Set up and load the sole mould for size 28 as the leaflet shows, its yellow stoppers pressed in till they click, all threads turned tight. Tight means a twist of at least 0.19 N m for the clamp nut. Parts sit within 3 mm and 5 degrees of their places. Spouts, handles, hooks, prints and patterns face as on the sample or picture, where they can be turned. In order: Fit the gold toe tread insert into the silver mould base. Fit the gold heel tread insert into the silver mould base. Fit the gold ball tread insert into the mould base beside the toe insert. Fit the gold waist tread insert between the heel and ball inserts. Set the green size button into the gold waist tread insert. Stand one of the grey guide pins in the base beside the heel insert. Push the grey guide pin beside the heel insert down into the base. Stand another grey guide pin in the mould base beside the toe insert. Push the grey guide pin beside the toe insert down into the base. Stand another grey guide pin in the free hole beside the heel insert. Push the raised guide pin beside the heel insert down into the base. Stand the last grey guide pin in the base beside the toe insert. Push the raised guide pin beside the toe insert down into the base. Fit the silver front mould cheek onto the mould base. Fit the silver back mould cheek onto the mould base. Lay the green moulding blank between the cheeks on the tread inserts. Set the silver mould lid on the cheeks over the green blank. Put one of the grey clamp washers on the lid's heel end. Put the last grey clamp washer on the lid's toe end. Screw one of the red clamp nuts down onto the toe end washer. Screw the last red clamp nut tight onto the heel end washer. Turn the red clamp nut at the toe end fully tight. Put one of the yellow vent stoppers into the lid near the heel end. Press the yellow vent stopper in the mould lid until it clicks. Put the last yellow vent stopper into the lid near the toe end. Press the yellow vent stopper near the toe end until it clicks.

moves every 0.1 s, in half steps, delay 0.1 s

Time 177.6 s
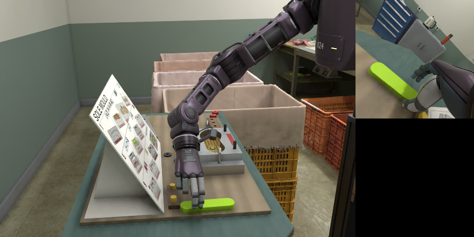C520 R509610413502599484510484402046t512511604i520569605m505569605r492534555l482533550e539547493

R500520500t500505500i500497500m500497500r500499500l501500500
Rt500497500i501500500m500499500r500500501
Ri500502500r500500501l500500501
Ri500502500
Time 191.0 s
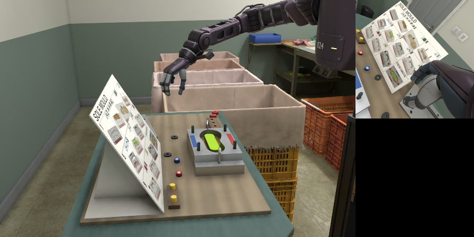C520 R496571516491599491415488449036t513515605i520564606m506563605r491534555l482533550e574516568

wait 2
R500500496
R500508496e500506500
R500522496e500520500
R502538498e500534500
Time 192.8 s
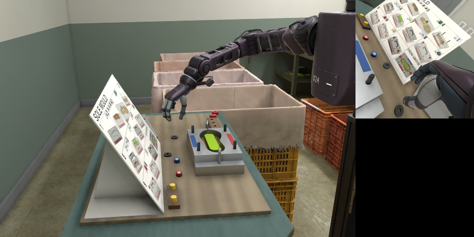C520 R496593516491599491415488449036t513515605i520564606m506563605r491534555l482533550e574538568

hold
hold
R485502511500506500500
R470502526502512498500
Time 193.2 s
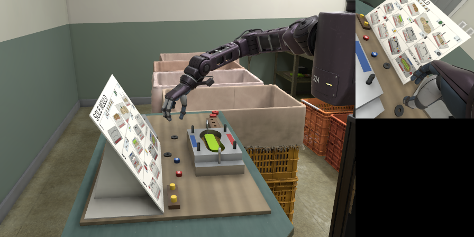C520 R496593516491599491414488450036t513515605i520564606m506563605r491534555l482533550e573538568

R448502542502518496500
R433504555504522496500
R419504560504524496500
R415502559506526495500
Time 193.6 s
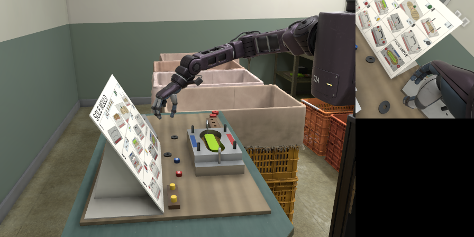C520 R484594526493600494408491461036t513515605i520564606m506563605r491534555l482533550e568541565

R413500559504528494500
R415500561504528494500
R417496563504526496500
R419494564506526495500
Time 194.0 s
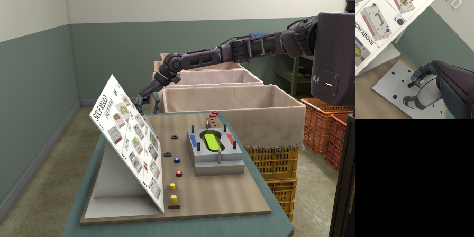C520 R468595538497600497403496478036t513515605i520564606m506563605r491534555l482533550e557545557

R425500554504526494500
R438508541504524496500
R462518525504516498500
R485520513
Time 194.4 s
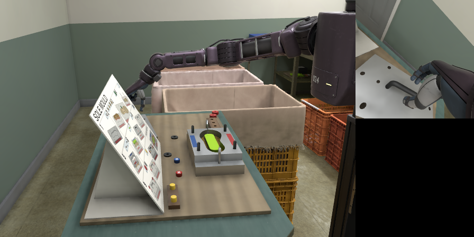C520 R456596547500600499400500492036t513515605i520564606m506563605r491534555l482533550e545545546

R498514504502502500500
hold
hold
hold
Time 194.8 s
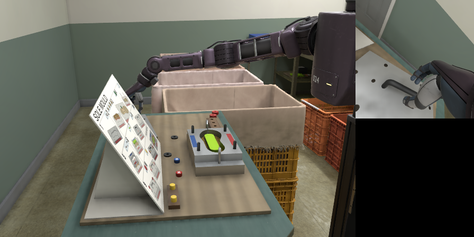C520 R455598548500600500400500493036t513515605i520564606m506563605r491534555l482533550e544546544

hold
hold
R502496498
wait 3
R502508498t500504500i500496500m500496500
R502520498t500511498i500494499m499495499r500500499l501500499
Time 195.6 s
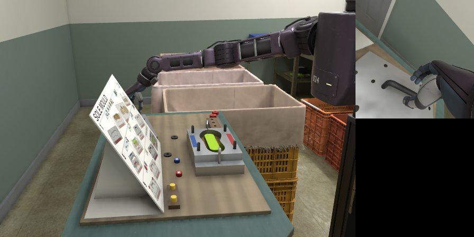C520 R455598548500600500400500493036t513515605i520564606m506563605r491534555l482533550e544546544

R504536498t500503500i500496500m500497500r500499500l501500500
R504542498t501513497i499493498m500494498r500500499l500500499
R504536498t500497501i500501500m500500501r500500501l500500501
R502524498
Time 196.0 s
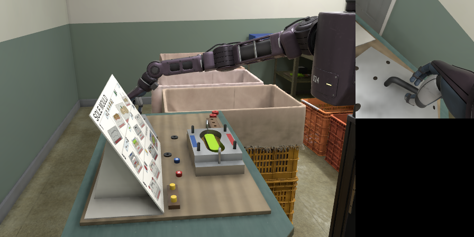C520 R455605548500600500400500493020t513525603i519557605m506557604r492534555l482533550e543549541

hold
hold
Rl500500499
hold
hold
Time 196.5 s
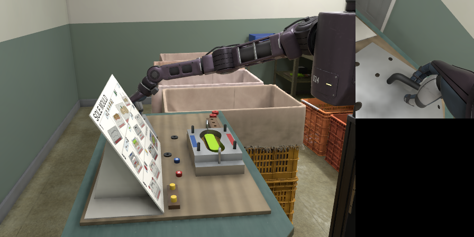C520 R455607548500600500400500493028t513519605i520560605m505559606r492534556l482533550e543550541

Rt500506500i500496500m500494500
hold
Rt500506500i500495500m500494500
Rt500506500i500495500m500494500
Rt500505500i500496500m500494500
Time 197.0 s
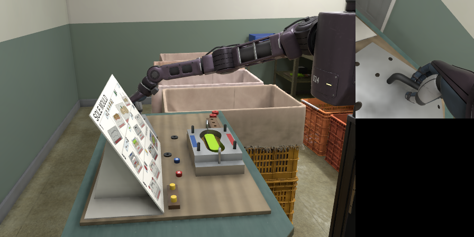C520 R455607548500600500400500493015t513526605i520555605m505552606r492534556l482533550e543550541

Rt500505500i500495500m500494500
Rt500505499i500495500m500494499
Rt500506500i500495500m500494500
Ri500495500m500495500
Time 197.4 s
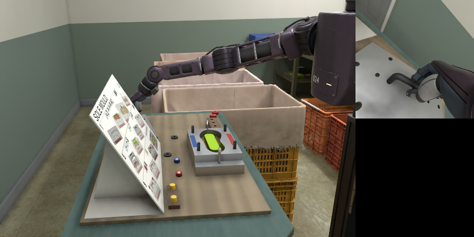C520 R455607548500600500400500493002t513532604i520549605m505545605r492534556l482533550e543550541

Rt500504500i500495500
Rt500504500i500495500
Rt500509497i499496499m500495498r500500499
Rt503526487i497488494m499487492r500500498l501500498
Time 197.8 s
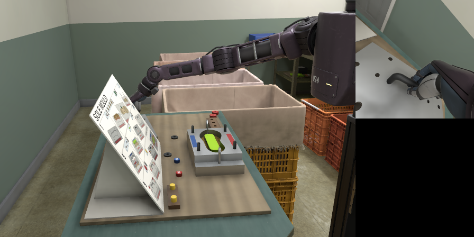C520 R455607548500600500400500493000t513534605i520546606m505543606r492534556l482533550e543550541

Rt506539473i495480489m497480486r500500497
Rt507541468i495479487m497479484
R502492498t507539470r500500498l501500498
R502480498m498481486r500500498
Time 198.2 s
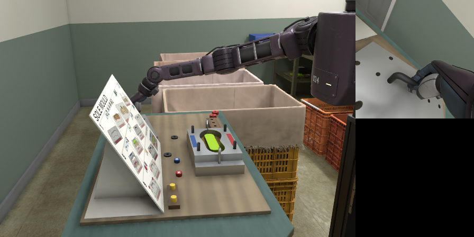C520 R456608548500600500400500493000t513539603i519543604m505540604r492534553l483533548e543550541

R502462498i495481489r500500498l500500498
R506434497500506502500r500500498l500500498
R512404495500512502500r500500498e520456546
R523388490500516502500i495481489r500500498l500500498
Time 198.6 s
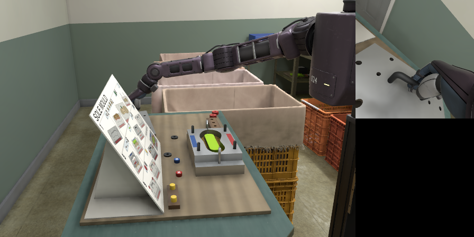C520 R456600548501600500400501496000t513539603i520544604m505540604r492534551l482533545e546547546

R527378490500516502500
R525396490500514502500r500501498l500501499
R519416494500512502500
R512452495500508500500
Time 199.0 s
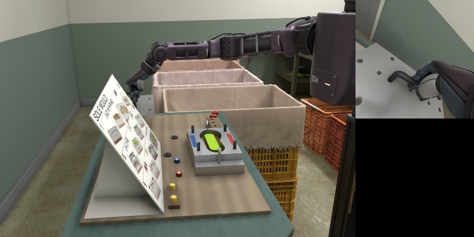C520 R460583547500600500400500506000t513539603i520544604m505540604r492534549l482534544e551539553

hold
R506486497i495479488r500501499l500501499
hold
hold
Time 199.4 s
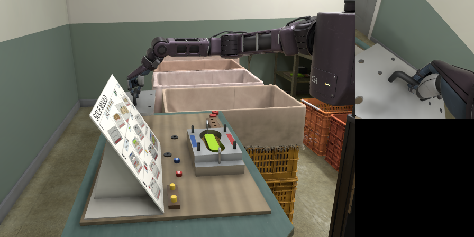C520 R460582547500600500400500508000t513539603i520544604m505540604r492535548l482535543e551539554

B499503497
B497513487
B495527472
B493542458
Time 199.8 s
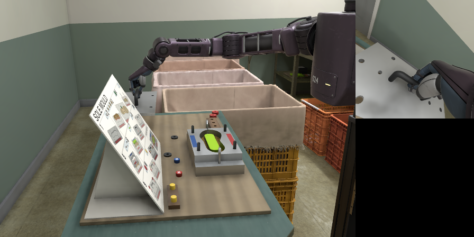C520 R465583549501600499401501511000t513539603i520544604m505540604r492535548l482535543e556539552

B491552447
B490560439
B489564435
B490563436
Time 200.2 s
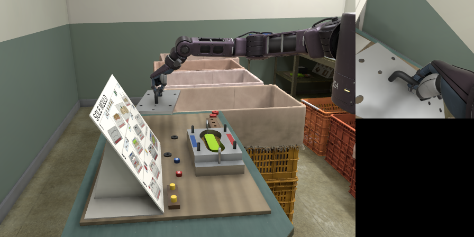C520 R488581550500600500404500527000t513539603i520544604m505540604r492535548l482535543e578538539

B490558441
B492549450
R500490500 B493538461
B496524475
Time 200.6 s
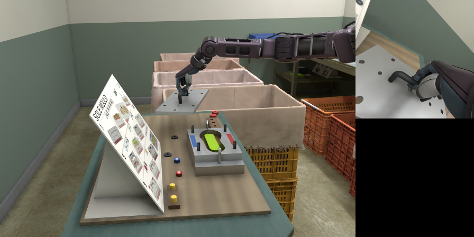C520 R509581548500600500409500541000t513539603i520544604m505539603r492535548l482535543e596539524

hold
hold
hold
hold
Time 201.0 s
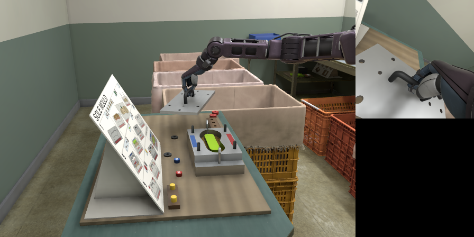C520 R511582549500600499410501543000t513539603i520544604m505539603r492535548l482535543e598539523

hold
hold
hold
hold
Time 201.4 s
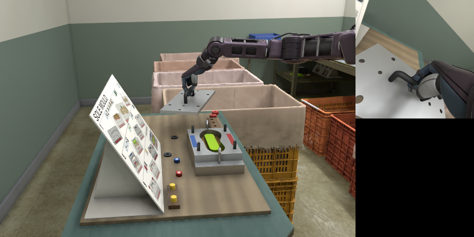C520 R511582549500600500410500543000t513539603i520544604m505539603r492535548l482535543e598539523

R510484477500496500500
R518480451500490500500
R525476420500484502500
R530474402500482502500
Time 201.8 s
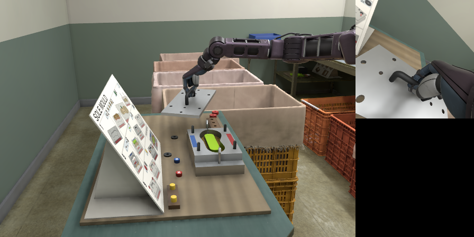C520 R513581542500600500407500538000t513539603i520544604m505539603r492535548l482535543e602538524

R531472392500480500500
R529474388500480500500
R529474386500482500500
R530476384500484500500
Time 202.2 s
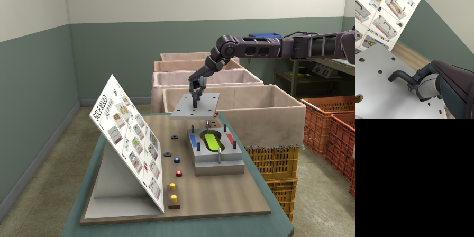C520 R518579521500600500403500526000t513539603i520544604m505539603r492535548l482535543e608538526

R530478384500486500500
R527484386500486500500
R527488386500488500500e488504497
R527494390498490500500e482508495
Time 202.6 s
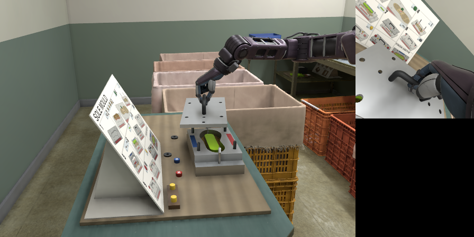C520 R523578500500600500401500517000t513539603i520544604m505539603r492535548l482535543e607539525

R526504408498492500500e483512493
R522516432500494500500e487514493
R515522463500496500500e496512496
R507518483e502512498
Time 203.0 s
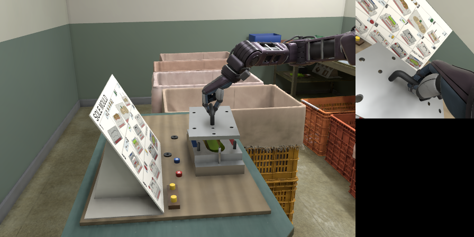C520 R527582486501600500401501513000t514539603i520544604m505539603r492535548l482535543e604542524

R502506496e504504500
R502494498e502496502
Re502494502
hold
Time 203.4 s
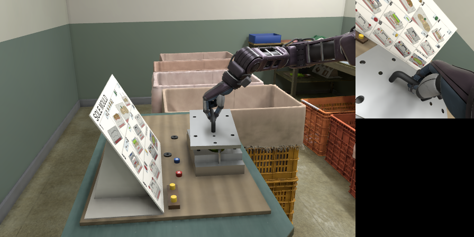C520 R527585486501600499401501513000t513540603i520544604m505539603r492535548l482535543e604543524

hold
hold
R504490498500496502500
R504492498498492504500
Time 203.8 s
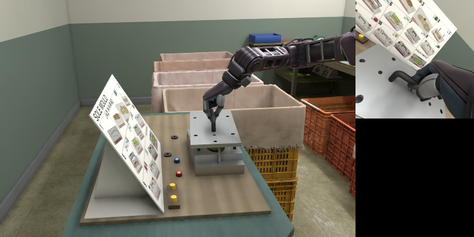C520 R527585486500600499401500512000t513540603i520544604m505539603r492535548l482535543e605543524

R506496498494488505500
R506496498491486507500
R506496498494488505500
R504492498496492506500
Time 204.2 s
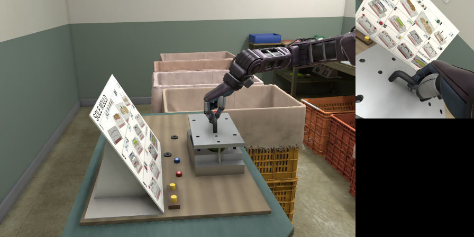C520 R527586486497600495400497504000t513540603i520544604m505539603r492535548l482535543e609543525

hold
hold
hold
hold
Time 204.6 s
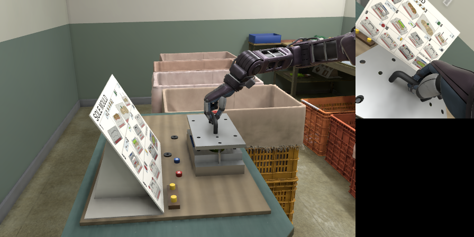C520 R527587486496600494400496502000t513540603i520544604m505539603r492535548l482535543e609543525

hold
hold
R504486496
hold
